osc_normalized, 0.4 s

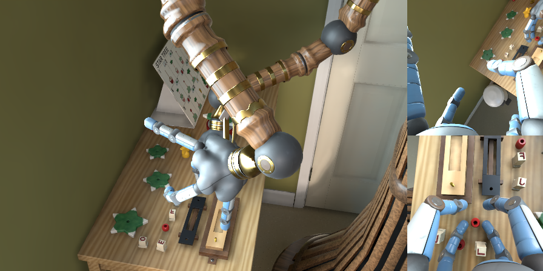R 490 203 32, -13 50 -86, 84 -39 -36, 51, tips 0 -35 179, 35 0 179, 0 35 179, -35 0 179. L 417 531 363, 76 -19 -63, -16 -98 10, 75, tips 0 47 179, 145 0 158, 0 -47 179, -145 0 159. Base. Camera 68 1177 1034, 34 -72 -60, -91 -42 0

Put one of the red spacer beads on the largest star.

[0.000, 0.001, -0.006, 0.000, 0.000, 0.000, 0.63, 0.000, 0.056, -0.013, -0.058, 0.000, -0.019, 0.000, -0.059, -0.023, 0.058, 0.000, -0.020, 0.000, 0.000, 0.000, 0.000, 0.000, 0.000, 0.24, 0.000, 0.000, 0.000, 0.000, 0.000, 0.000, 0.000, 0.000, 0.000, 0.000, 0.000, 0.000, 0.000, 0.000, 0.000]
